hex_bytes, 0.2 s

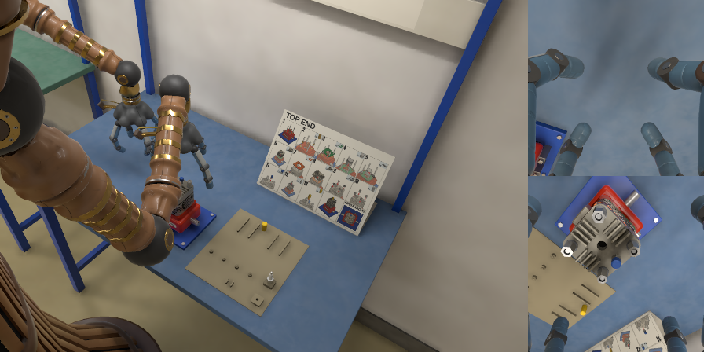R -180 886 925, 0 100 0, 53 0 85, 195, tips 0 -110 179, 111 0 178, 0 109 179, -110 0 179. L -373 993 1160, 0 100 0, -63 0 78, 101, tips 0 60 179, 61 0 179, 0 -60 179, -60 0 179. Base. Camera 1108, 6 69 72, 100 -9 0

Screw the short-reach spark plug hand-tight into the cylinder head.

7F88027FE8008008000008008117FF8008008008008008008008008008008008008008008007BE800800800800800800800800800800800800800800800
